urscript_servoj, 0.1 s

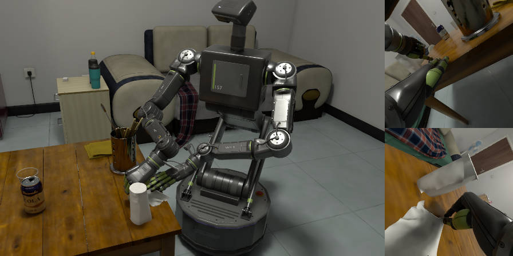R joints 49 16 -59 72 -3 -81 53, 626 -175 590, 11 -40 -91, 97 -17 19, 0, tips 13 38 126, 17 50 125, 7 45 63, -10 43 56, -22 41 51. L joints 52 12 -99 89 -8 -48 82, 453 -117 520, 28 -20 -94, -76 54 -35, 30, tips 55 -104 74, 26 -143 97, 4 -154 102, -18 -145 97, -40 -123 85. Torso joints 195. Camera 1427 360 1323, -84 -33 -43, -39 92 5
servoj([0.8593, 0.2777, -1.0367, 1.2618, -0.0574, -1.4114, 0.9266]) # right
rq_move(255) # right
set_thumb([0.013, 0.038, 0.126]) # right
set_index([0.017, 0.050, 0.125]) # right
set_middle([0.007, 0.045, 0.063]) # right
set_ring([-0.010, 0.043, 0.056]) # right
set_little([-0.022, 0.041, 0.051]) # right
servoj([0.9117, 0.2173, -1.7342, 1.5539, -0.1402, -0.8380, 1.4256]) # left
rq_move(176) # left
set_thumb([0.055, -0.104, 0.074]) # left
set_index([0.026, -0.143, 0.097]) # left
set_middle([0.004, -0.154, 0.102]) # left
set_ring([-0.018, -0.145, 0.097]) # left
set_little([-0.040, -0.123, 0.085]) # left
set_torso([0.195])

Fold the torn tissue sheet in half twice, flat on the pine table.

servoj([0.8642, 0.2750, -1.0346, 1.2513, -0.0558, -1.4049, 0.9233]) # right
set_thumb([0.016, 0.053, 0.121]) # right
set_index([0.019, 0.039, 0.122]) # right
set_little([-0.021, 0.041, 0.051]) # right
servoj([0.9175, 0.2130, -1.7399, 1.5454, -0.1100, -0.8367, 1.4152]) # left
rq_move(216) # left
set_index([0.027, -0.143, 0.097]) # left
set_middle([0.005, -0.144, 0.111]) # left
